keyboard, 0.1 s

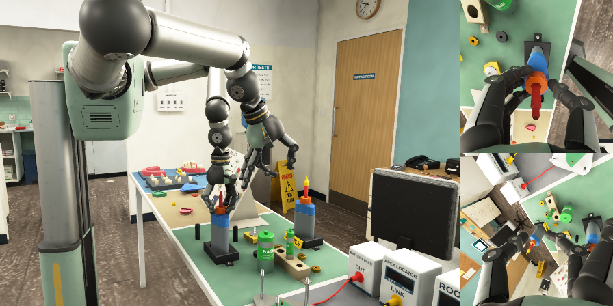R 131 180 801, 43 87 24, -90 44 2, 27, tips 0 -23 145, 23 103 129, 0 22 147, -23 102 129. L -29 358 1000, 0 100 0, -92 0 -40, 40, tips 0 29 145, 23 -15 147, 0 -29 146, -23 -13 147. Base. Camera 525, 0 17 98, 100 0 0

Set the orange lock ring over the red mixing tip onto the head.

R> x1 L> d1 q11 z21 thumb 0 2 0 index 0 -5 0 middle 0 -4 0 ring 0 -10 -1
